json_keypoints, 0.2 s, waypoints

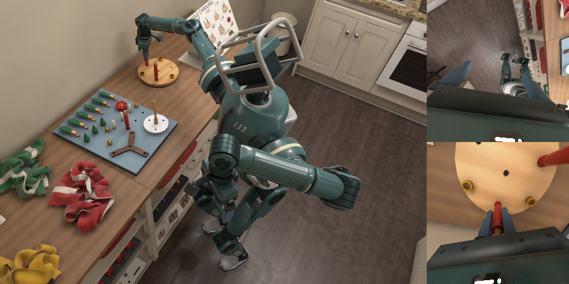R 190 -785 84, 0 0 -100, 49 87 0, 19. L 333 303 449, 0 0 -100, 0 -100 0, 110. Base. Camera 581 668 1232, -32 -54 -78, -90 43 8
{"right": {"points": [190.2, -784.9, 204.3, 180.8, -802.0, 84.3, 200.1, -767.9, 84.3]}, "left": {"points": [332.9, 303.4, 568.6, 333.0, 238.4, 448.6, 333.0, 368.4, 448.6]}, "base": [0.0, 0.0, 0.000]}

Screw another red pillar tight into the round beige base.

{"right": {"points": [190.1, -785.0, 204.6, 184.1, -792.8, 84.6, 196.5, -777.1, 84.6]}, "left": {"points": [333.3, 303.2, 568.4, 333.3, 238.3, 448.4, 333.2, 368.3, 448.4]}, "base": [-0.1, 0.0, 0.000]}
